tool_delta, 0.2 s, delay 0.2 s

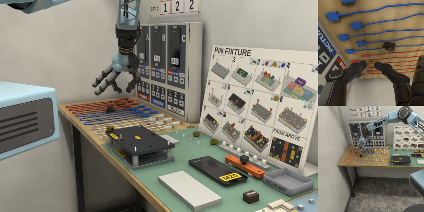R -156 250 1366, -11 93 36, -95 1 -32, 17, tips 0 -22 176, 30 120 161, 0 18 178, -30 123 158. Base. Camera 350, 0 23 97, 100 0 0

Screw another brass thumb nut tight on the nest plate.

R501500498500500500501t500501500i500505496m500501500r500502499 B536501518
